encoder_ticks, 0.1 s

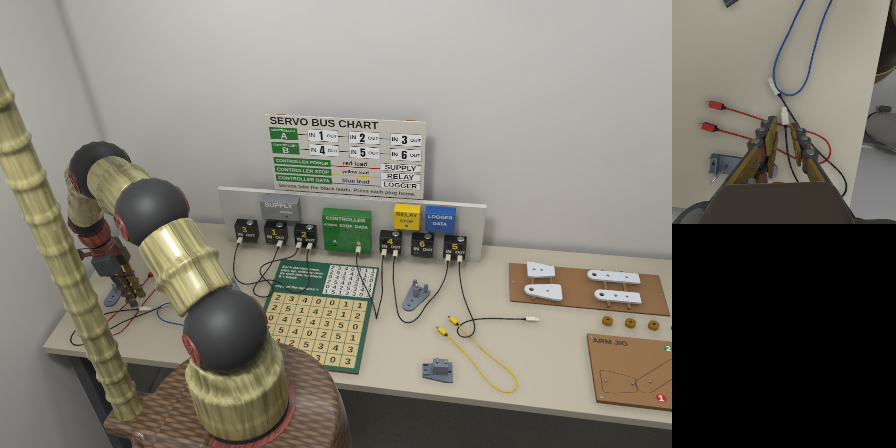R joints -55 57 30 53 -11 47 137, 457 543 55, 5 -16 -99, -97 -26 0, 21. Torso joints 355. Base. Camera -543 -373 1264, 74 24 -63, 27 -96 -5
1424,2692,2388,2652,1929,2579,3612,21,355,0,0,2048

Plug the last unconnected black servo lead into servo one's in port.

1420,2716,2391,2639,1916,2565,3613,17,355,0,0,2048
